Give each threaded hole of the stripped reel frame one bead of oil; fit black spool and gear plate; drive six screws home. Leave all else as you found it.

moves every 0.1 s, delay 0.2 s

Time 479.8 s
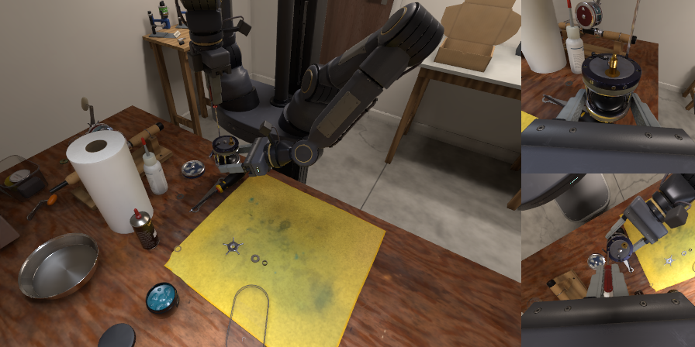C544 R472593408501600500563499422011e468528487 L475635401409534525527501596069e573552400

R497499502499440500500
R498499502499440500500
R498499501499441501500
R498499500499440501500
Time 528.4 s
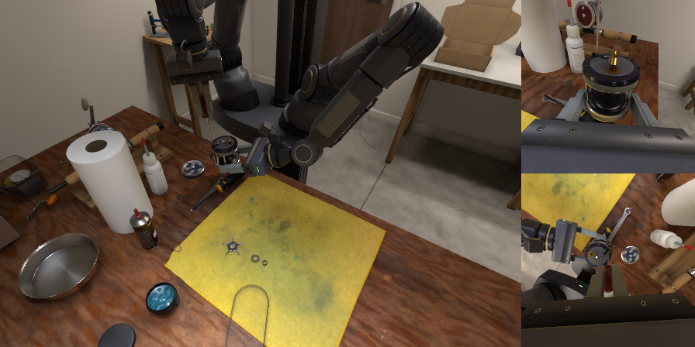C544 R467594398507600498401507492011e484535475 L475635401409534525527500596069e573552400

R501497502497453501500
R501498502496442501500
R501499503495440501500
R501499503495440501500
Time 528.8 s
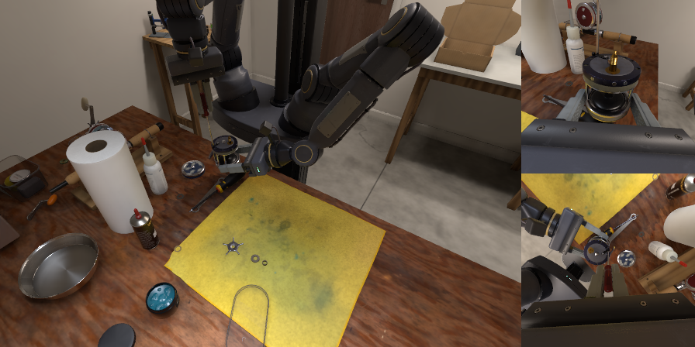C544 R467593398507600498412505452011e481534476 L475634402409534525527501596069e573552400

R501499503496440501500e486497502
R500499503496439500500
R500499503496440500500
R499499503495440501500
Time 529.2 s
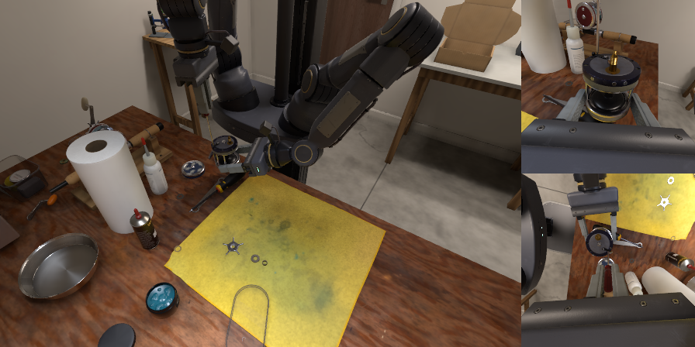C544 R468593398507600498482499402011e475532478 L475635401409534525527501596069e573552400

R499499503495440501500
R499499503496441501500
R499499503496441501500
R498500503495439501500e488500500
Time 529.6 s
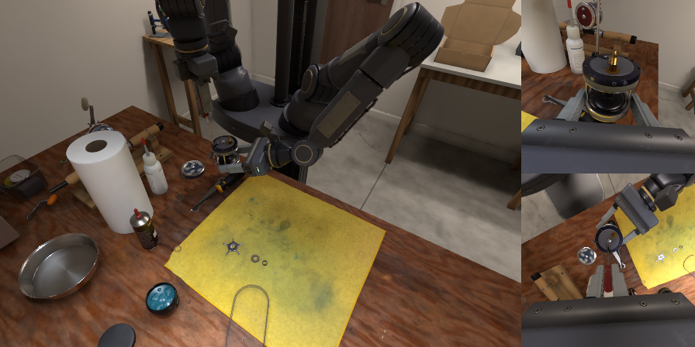C544 R468593399507600498565494424011e467531479 L475635401409534525527501596069e573552400

R498500502495440501500
R498499502496439501500
R498499501496440502500
R498499501495440502500
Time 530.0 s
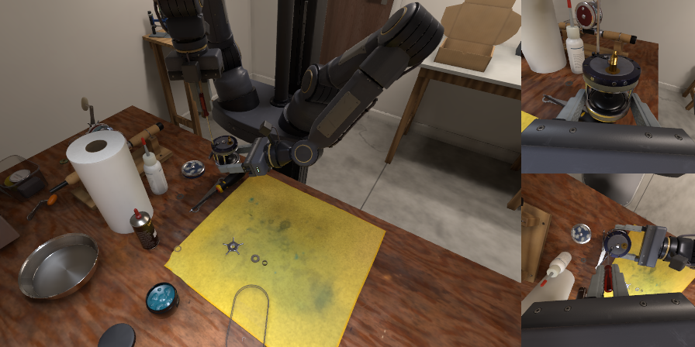C544 R467593399507600498600493504011e461531479 L475635401409534525527501596069e573552400

R499499501495440501500
R499499500496440501500
R499499499496440502500
R499500500495440502500
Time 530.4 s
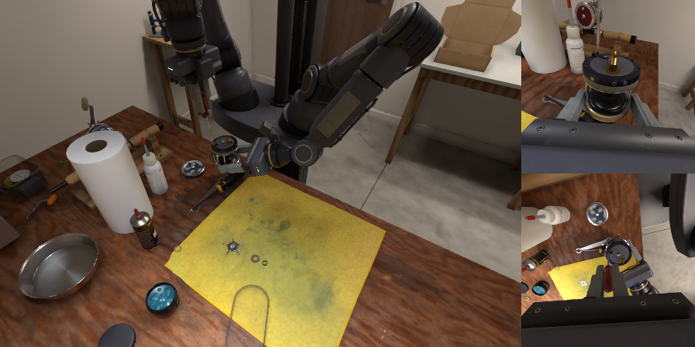C544 R466593399507600498559497581011e455531479 L475635401409534525527501596069e573552400

R500500500495441501500
R500499500496441501500e491504496
R501499500496441501500
R501499500496440501500
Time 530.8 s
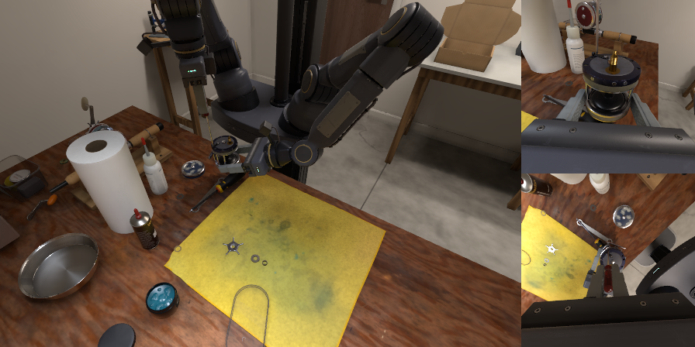C544 R466593398507600498473504596011e449533477 L475635401409534525527501596069e573552400

R501499501495440501500
R501499501495440501500
R502499502496443501500
R501499502497464501500
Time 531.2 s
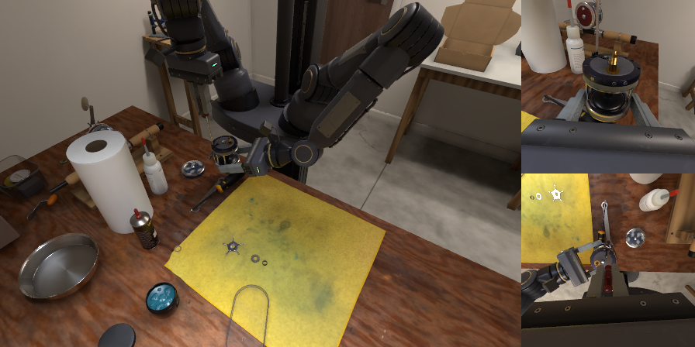C544 R467593398507600498409507540011e445535476 L475635401409534525527501596069e573552400

R500499501499487500500
R500499502
hold
R500500502
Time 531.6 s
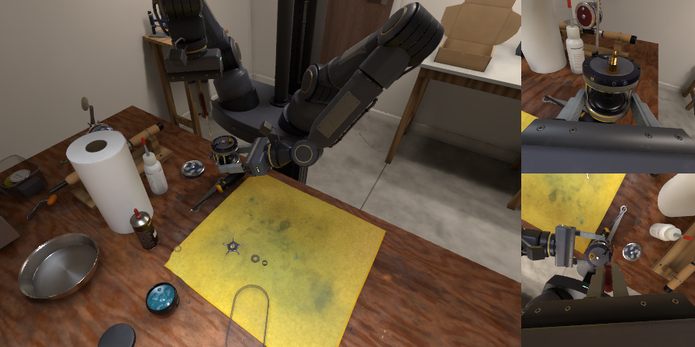C544 R467593398507600498400507497011e442537475 L475635401409534525527501596069e573552400

R500502501
R500505501500504500500
R500504501501525499500
R499501502503547499500
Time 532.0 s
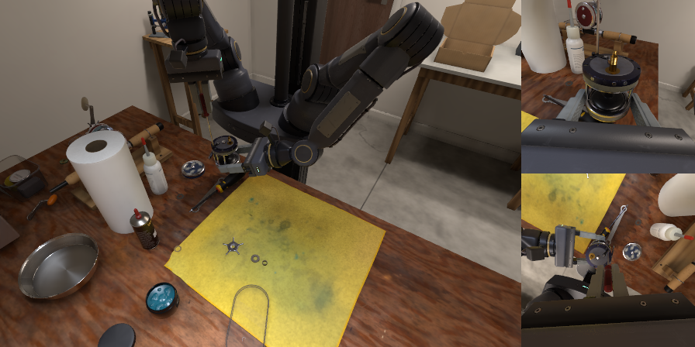C544 R467594398507600498400507498011e442537475 L475635401409534525527501596069e573552400

R499500502504557498500e513494503
R499501502504560498500
R499501503504560499500
R499501503504561499500
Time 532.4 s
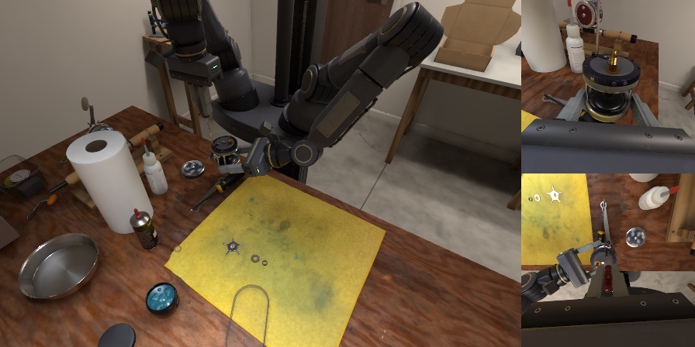C544 R467594398507600498421507561011e445535476 L475635401410534525527500596069e573552400

R499501503504561498500
R500501503504562498500
R501501504504561498500
R501501504505560498500
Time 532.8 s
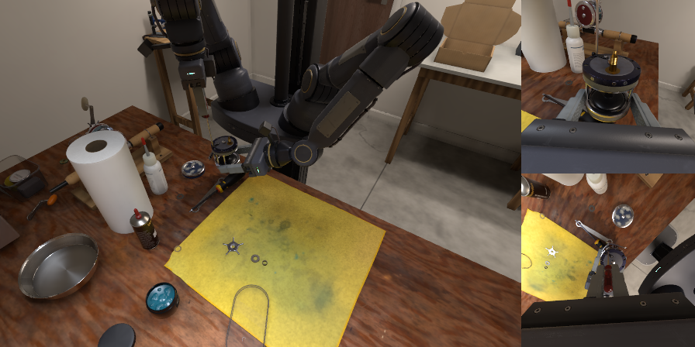C544 R466595398507600498499503600011e450533477 L475635401410534525527500596069e573552400

R501501503505561498500
R502501503505561498500e517498500
R502501503504561498500
R502501503504561498500
